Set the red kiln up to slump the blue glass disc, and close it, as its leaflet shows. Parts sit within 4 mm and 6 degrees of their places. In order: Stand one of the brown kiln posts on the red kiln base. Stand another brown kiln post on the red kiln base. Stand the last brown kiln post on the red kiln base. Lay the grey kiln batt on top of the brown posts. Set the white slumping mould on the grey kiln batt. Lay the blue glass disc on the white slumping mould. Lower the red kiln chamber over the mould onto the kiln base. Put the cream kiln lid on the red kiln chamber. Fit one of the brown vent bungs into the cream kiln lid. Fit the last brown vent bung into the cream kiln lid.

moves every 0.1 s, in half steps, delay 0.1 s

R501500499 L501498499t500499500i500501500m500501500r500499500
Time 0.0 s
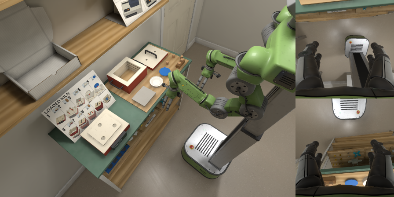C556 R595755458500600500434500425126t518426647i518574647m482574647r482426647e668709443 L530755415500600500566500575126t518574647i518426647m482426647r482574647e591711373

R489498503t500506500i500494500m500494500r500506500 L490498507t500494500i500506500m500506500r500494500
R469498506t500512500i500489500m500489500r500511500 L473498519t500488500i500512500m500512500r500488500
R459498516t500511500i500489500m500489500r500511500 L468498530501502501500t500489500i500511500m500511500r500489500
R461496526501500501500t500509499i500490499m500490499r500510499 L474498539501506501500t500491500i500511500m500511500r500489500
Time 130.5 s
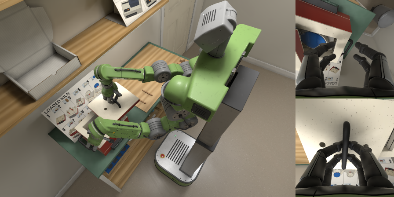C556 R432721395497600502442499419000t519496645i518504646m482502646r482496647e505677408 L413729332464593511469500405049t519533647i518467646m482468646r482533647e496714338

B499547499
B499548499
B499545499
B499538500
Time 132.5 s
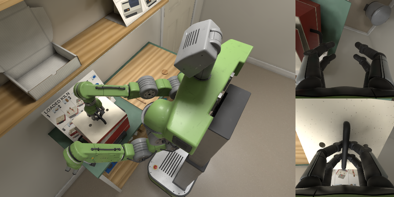C556 R415721369497600502441500419000t519496645i518504646m482502645r482496646e490677385 L396730307464593512469500405049t519533647i518467646m482468646r482533647e481714316

hold
hold
hold
hold
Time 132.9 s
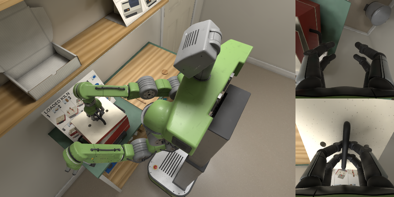C556 R415721369497600502441500419000t519496645i518504646m482502646r482495647e490677385 L396730306464593512469500405049t519533647i518467646m482468646r482533647e481714316

hold
hold
hold
R506496500500492500500
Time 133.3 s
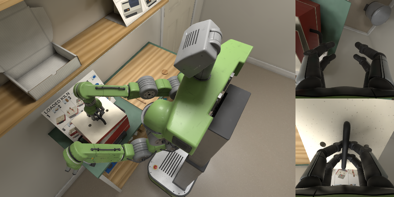C556 R415721369497600502441500419000t519496645i518504646m482502646r482495647e490677385 L396730306464593512469500405049t519533647i518467646m482468646r482533647e481714316

R506504500499486499500
R507512498497486497500
R507512498499488499500
R506514500r500529480
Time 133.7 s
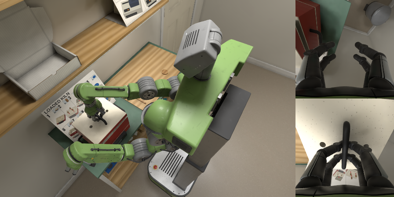C556 R415725369498600501448500414000t519496645i518504646m482501645r482497646e490679386 L396730306464593512469500405049t519533647i518467646m482468646r482533647e481714316

R506514500
R506504500
hold
hold
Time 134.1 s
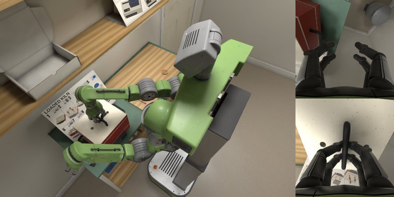C556 R415728369498600501450500413000t519496645i518504646m482502646r482495647e490681386 L396730306464593512469500405049t519533647i518467646m482468646r482533647e481714316

R506502500t500515492i500477487m500480487r500523486
Rt500504499i500493497m500495497r500508496
Rt500495501i500504500m500506501r500496500
Rt500490501i500509500m500511501r500491500
